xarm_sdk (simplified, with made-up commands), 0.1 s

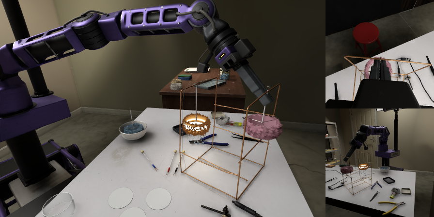R 781 316 226, 68 -10 -73, -16 -99 -2, 1. Camera 835 -99 365, -60 71 -38, 78 62 -7
arm.set_servo_cartesian([780.8, 316.0, 225.9, -178.6, -43.1, -10.1])
arm.set_gripper_position(9)

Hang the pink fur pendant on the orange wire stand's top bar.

arm.set_servo_cartesian([782.8, 315.5, 224.9, -178.6, -43.1, -10.1])
arm.set_gripper_position(0)
